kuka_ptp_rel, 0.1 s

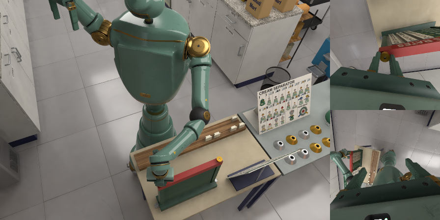R joints 170 34 -117 83 -100 153 -172, 284 -221 860, 15 -1 -99, -42 -91 -6, 110. L joints 58 18 -45 59 87 -122 -97, 563 215 300, 1 0 -100, -27 96 0, 26. Torso joints 552. Base. Camera 944 350 1364, -58 -17 -79, -28 96 0

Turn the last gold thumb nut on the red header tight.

L: PTP_REL {A1 -0.04, A2 0.19, A3 -0.18, A4 0.29, A5 0.08, A6 0.16, A7 -11.41}
L: GRIP(14.8)
